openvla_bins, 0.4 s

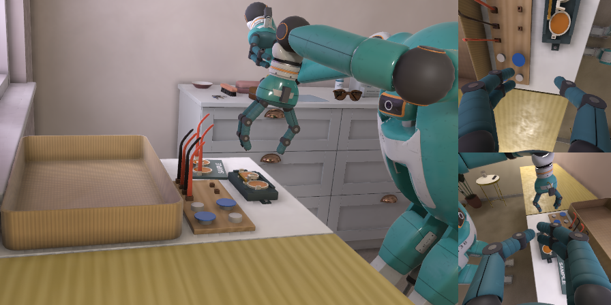R 108 -233 1300, 12 69 -72, -98 -2 -18, 2, tips 0 -8 141, 12 11 144, -12 11 144. L 74 -17 1086, -24 94 25, 93 14 35, 64, tips 0 41 145, 12 -40 146, -12 -40 147. Base. Camera 432, 7 -96 -28

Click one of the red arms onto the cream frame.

104 152 118 123 179 152 12 128 124 130 128 130 130 128 130 130 128 121 73 125 124 142 130 128 128 128 128 128 128 128 128 128 128 128 128
